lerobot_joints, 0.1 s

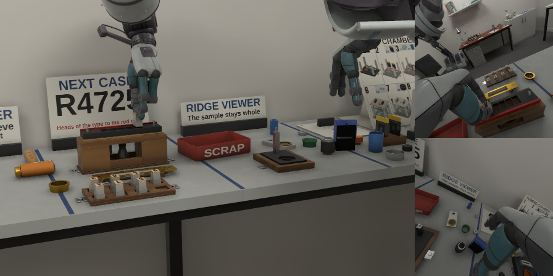R joints 92 34 -79 127 37 -98 84, 601 9 960, 0 0 -100, 100 0 0, 119, tips 21 -14 152, 30 130 154, 6 130 155. L joints -44 129 37 76 127 -98 -150, 629 534 937, -8 13 -99, 95 31 -3, 4, tips 22 -41 153, 25 -75 155, 9 -56 79. Torso joints 464. Base. Camera -892 609 1240, 96 -15 -24, -16 -99 -1
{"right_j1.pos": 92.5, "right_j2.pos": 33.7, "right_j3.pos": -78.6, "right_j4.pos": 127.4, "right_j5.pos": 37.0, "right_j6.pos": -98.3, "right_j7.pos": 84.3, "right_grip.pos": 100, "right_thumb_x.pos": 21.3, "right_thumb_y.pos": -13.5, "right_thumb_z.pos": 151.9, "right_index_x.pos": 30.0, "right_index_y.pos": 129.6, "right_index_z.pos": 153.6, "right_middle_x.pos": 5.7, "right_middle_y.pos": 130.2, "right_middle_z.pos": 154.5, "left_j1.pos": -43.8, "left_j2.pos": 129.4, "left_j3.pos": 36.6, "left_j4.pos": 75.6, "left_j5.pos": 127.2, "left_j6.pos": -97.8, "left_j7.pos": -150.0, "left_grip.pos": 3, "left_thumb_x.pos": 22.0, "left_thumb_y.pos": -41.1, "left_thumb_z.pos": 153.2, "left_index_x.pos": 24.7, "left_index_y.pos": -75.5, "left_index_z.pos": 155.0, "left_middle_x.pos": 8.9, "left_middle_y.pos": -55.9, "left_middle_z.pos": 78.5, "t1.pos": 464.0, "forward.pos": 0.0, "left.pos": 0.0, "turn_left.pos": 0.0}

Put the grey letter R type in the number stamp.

{"right_j1.pos": 92.5, "right_j2.pos": 33.8, "right_j3.pos": -78.6, "right_j4.pos": 127.4, "right_j5.pos": 37.1, "right_j6.pos": -98.2, "right_j7.pos": 84.3, "right_grip.pos": 100, "right_thumb_x.pos": 21.2, "right_thumb_y.pos": -13.5, "right_thumb_z.pos": 151.9, "right_index_x.pos": 30.0, "right_index_y.pos": 129.5, "right_index_z.pos": 153.6, "right_middle_x.pos": 5.7, "right_middle_y.pos": 130.2, "right_middle_z.pos": 154.5, "left_j1.pos": -44.3, "left_j2.pos": 129.6, "left_j3.pos": 36.7, "left_j4.pos": 75.4, "left_j5.pos": 127.4, "left_j6.pos": -97.6, "left_j7.pos": -150.1, "left_grip.pos": 0, "left_thumb_x.pos": 25.0, "left_thumb_y.pos": -58.6, "left_thumb_z.pos": 148.1, "left_index_x.pos": 27.0, "left_index_y.pos": -58.7, "left_index_z.pos": 149.7, "left_middle_x.pos": 8.9, "left_middle_y.pos": -55.4, "left_middle_z.pos": 78.8, "t1.pos": 464.0, "forward.pos": 0.0, "left.pos": 0.1, "turn_left.pos": 0.0}
